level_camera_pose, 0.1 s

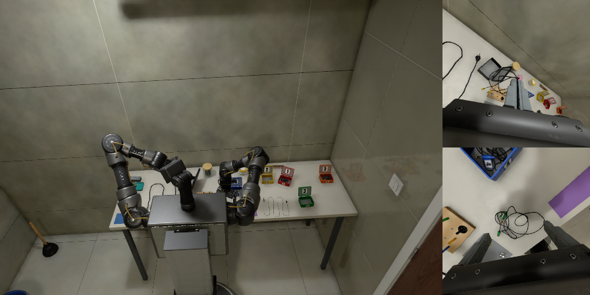R -21 1447 1266, 0 100 0, 87 0 -49, 110. L -318 1119 1299, 22 59 78, 86 -50 14, 2. Base. Camera 2318, -2 61 79, 100 4 0
R495862567500600500587500451110 L420780575522559578586450514002 B500500500

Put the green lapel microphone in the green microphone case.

R495862564500600500597500477110 L420780575522559578586450514004
